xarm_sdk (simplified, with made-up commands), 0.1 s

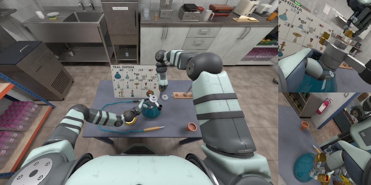R 503 -150 968, 0 1 -100, -99 -15 0, 16, tips 11 19 104, 12 57 105, 6 38 53, -8 36 47. L 456 -96 847, 9 -97 -22, -100 -10 0, 50, tips 13 -11 105, 18 -71 105, 4 -77 105, -10 -87 102. Base. Head 0 55. Camera 129 0 1458, 57 0 -82, 0 -100 0
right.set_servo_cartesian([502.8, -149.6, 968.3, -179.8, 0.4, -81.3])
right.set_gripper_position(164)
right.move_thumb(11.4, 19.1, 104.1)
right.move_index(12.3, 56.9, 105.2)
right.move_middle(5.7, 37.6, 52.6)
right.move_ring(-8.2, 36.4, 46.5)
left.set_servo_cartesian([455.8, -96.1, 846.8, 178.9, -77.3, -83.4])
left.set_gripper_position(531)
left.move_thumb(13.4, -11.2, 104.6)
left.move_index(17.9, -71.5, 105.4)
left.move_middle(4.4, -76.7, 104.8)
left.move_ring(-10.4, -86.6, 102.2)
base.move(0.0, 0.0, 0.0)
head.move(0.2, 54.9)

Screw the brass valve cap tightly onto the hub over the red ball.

right.set_servo_cartesian([501.4, -128.9, 974.6, -179.8, 0.4, -72.1])
right.set_gripper_position(6)
right.move_thumb(12.7, 37.0, 99.2)
right.move_index(14.9, 39.2, 99.9)
right.move_middle(5.8, 37.6, 52.5)
right.move_ring(-8.2, 36.4, 46.4)
left.set_servo_cartesian([452.4, -96.7, 846.1, 180.2, -77.2, -85.0])
left.set_gripper_position(376)
left.move_thumb(9.3, -37.1, 98.5)
left.move_index(18.4, -53.5, 103.3)
left.move_middle(3.8, -66.0, 104.0)
left.move_ring(-10.6, -82.2, 103.1)
base.move(0.0, 0.2, 0.0)
